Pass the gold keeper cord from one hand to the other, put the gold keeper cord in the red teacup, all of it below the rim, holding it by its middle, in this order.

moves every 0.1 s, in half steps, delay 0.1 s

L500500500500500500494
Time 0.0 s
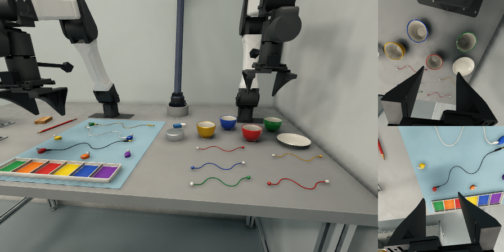C521 R399540377501600502599499489075 L554531400499600500599501490075

R514492502492496496500 L507500487500494500500
R538478503480488491500 L519500462497488500489
R566464506469480486500 L531504437494478499500
R595452506465476485500 L541508414492470499489
R610452507463478483500 L546514404490464497500
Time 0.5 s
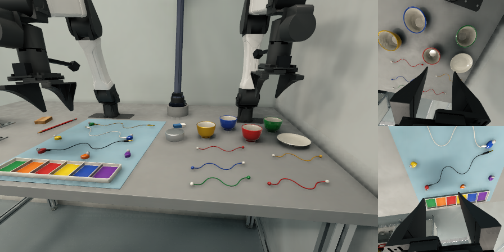C521 R408536377508599490600492498075 L558532393499600499600501499048

R615458506465478482500 L548520400492464496493
R616466510465480482500 L548528403492464496500
R620470512466480483500 L548540406492464496500
R615476513466480483500 L545552418492464496500
R610482510465480482500 L540560428493466495500
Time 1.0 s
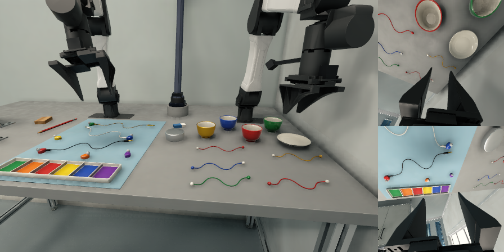C521 R436528379525591466596481520075 L568539370502600493596501528040

R596488508465480482500 L534560443493470495500
R579490506466480483500 L525554457495476497500
R552490504473486486500 L518540475496482498500
R527492504485492491500
hold
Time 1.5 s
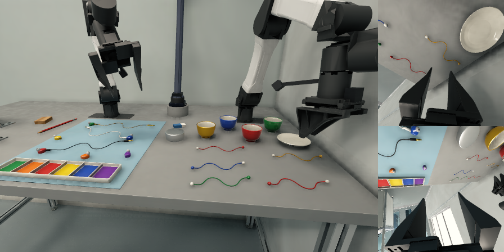C521 R454526380542576450589477540075 L573549359505599487589502546040

hold
L505518503506498498493
L507538505
L509556505507496499488
L508568507
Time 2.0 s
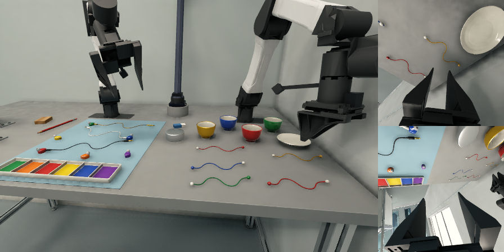C521 R455526380542575450589477540075 L574554360505599489589501546028

L507570505506496501500
L506564508
L505556506506498501500
L505542506
L504534505
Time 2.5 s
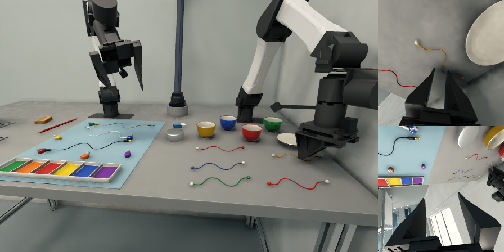C521 R455526380542575450589477540075 L574566360504600491588501547028

L502526506
L502524506
hold
L502524506
hold
hold
L502526506503498500472
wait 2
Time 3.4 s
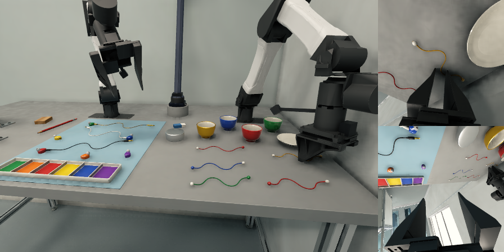C521 R455526380542575450589477540075 L574567360504599491588500548003

hold
R515494506495496497496 L496514508
R534494511487492493500 L489494509
R558494518478488489492 L474466513505494503500
R577492520473486486500 L450434517505488509500
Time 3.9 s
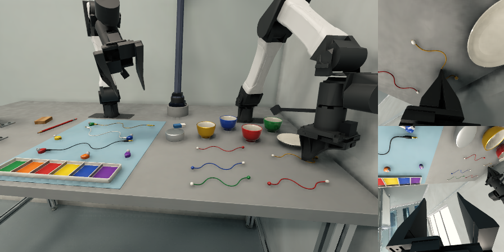C521 R458526381545573449587477543071 L574566360505599491588500548000

R592492519469484484494 L432408514497482512500
R596492515468482485500 L424398507493480513500
R597492512468482485493 L421402510493480513500
R597492507468482485500 L417408515495480517500
R597502502469482486493 L417414520495480517500
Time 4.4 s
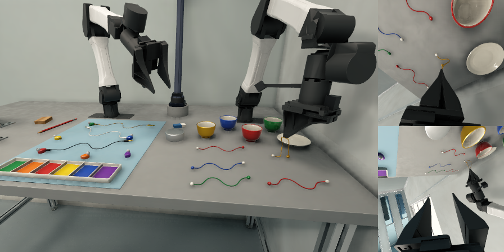C521 R479524385561553441576479561051 L559550365496600494580506559000

R598514501470482488500 L415416522497480515500
R596516498471480490500 L413416523497480515500
R595512494468480489500 L412418524497478518500
R590508487468482489500 L418424529495478517500
R584508484471482490500 L427430533497480515500
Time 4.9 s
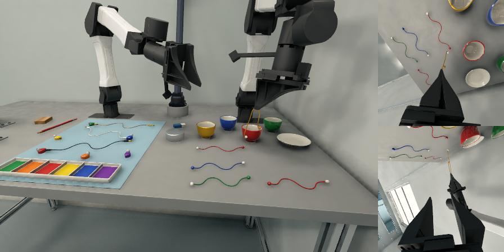C521 R506523385577526442562490578044 L537531371484598492566517574000

R575506479475484492500 L438440531498480517500
R565496476477486490500 L452452526497480518500
R548488483483490491500 L468468518497484515500
R528488490 L481484515
R516490498
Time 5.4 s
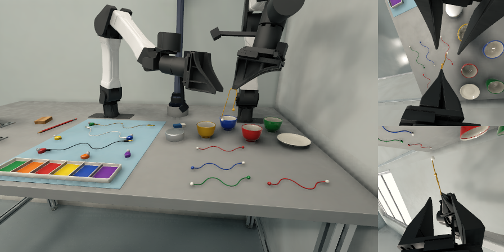C521 R518525381583512446554499584044 L526521376475596487552524582000

R513494500496496498500
hold
hold
hold
hold
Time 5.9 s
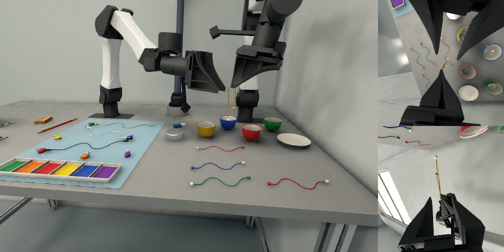C521 R519524380584511447554499584044 L526520376475596487551524582000

hold
hold
hold
hold
hold
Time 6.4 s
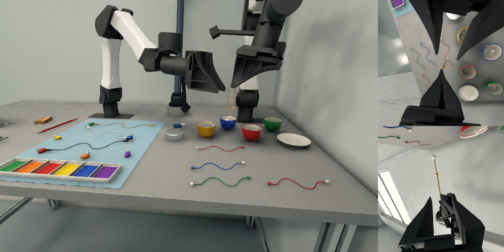C521 R519524380584511447554499584044 L526520376475596487551524582000

hold
hold
hold
hold
hold
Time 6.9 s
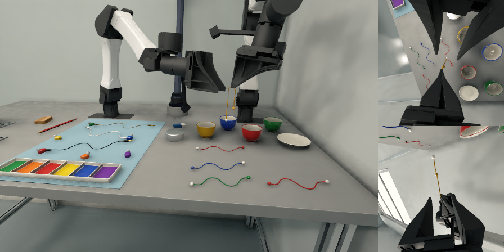C521 R519524380584511447554499584044 L526520376475596487551524582000

R523504487496496498485
R536512474498496497484
R540516473498496497500
R533510477
R520502484
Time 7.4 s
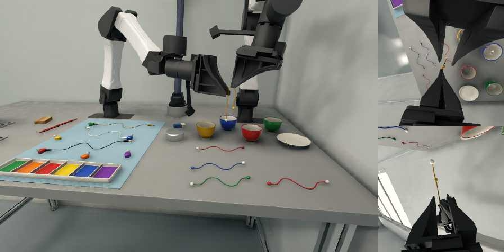C521 R524528377585511448553499585028 L526520376475596487551524582000

R513498490
hold
hold
R507496492498498497500
hold
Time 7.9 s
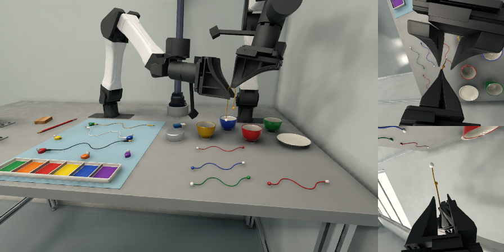C521 R525528376585511448553499585028 L526520376475596487551524582000

hold
R506496495
hold
hold
hold
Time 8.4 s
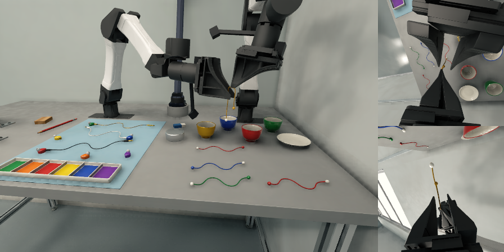C521 R526528376585510448552499585028 L526520376475596487551524582000

R506496495496498498472
hold
hold
R505500493499500498500
L495496507500500503525
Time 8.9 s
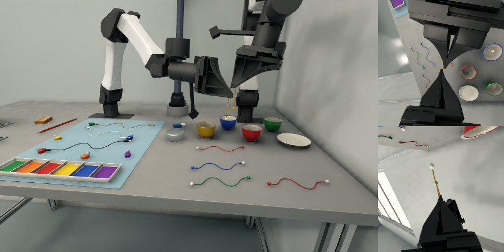C521 R526528376585510448552500585000 L526520376475596487551524582000

R505498496
hold
hold
R506498495503500500500 L502496496498500501513
R511500501515502506500 L519490467492500503500
